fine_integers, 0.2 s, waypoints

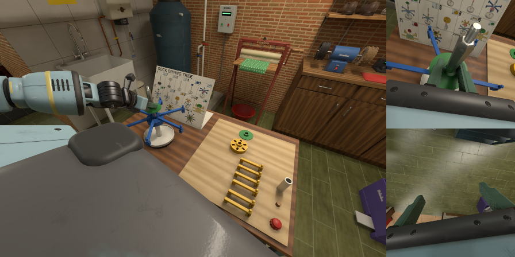R 367 -403 1197, 1 1 -100, 86 51 1, 110. L 416 551 1050, 76 12 -64, 17 -99 2, 29. Base. Head 39 44. Camera 108 52 1423, 56 46 -69, 63 -78 0
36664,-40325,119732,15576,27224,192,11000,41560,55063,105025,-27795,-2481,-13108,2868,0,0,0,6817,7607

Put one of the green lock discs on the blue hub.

36657,-40338,119735,15577,27222,190,11000,41568,55061,101707,-27768,-2431,-13017,0,4,-1,0,6804,7598
